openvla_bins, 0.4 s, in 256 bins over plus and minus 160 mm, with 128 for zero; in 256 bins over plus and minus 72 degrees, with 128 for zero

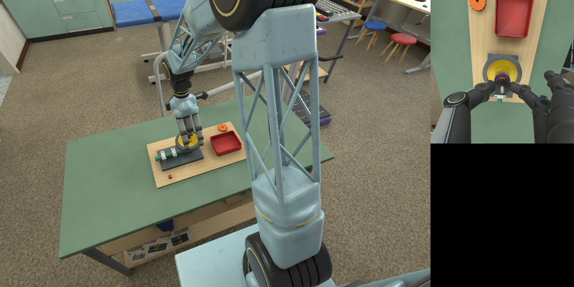R -121 -66 898, 0 64 77, 39 71 -59, 25, tips 0 -25 175, 30 94 177, 0 23 177, -30 94 176. Base. Head -20 50. Camera 1629, 0 -64 -77

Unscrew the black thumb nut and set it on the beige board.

128 128 128 128 117 115 16 128 128 128 128 128 128 128 128 128 128 128 128 128 128 128 128 128
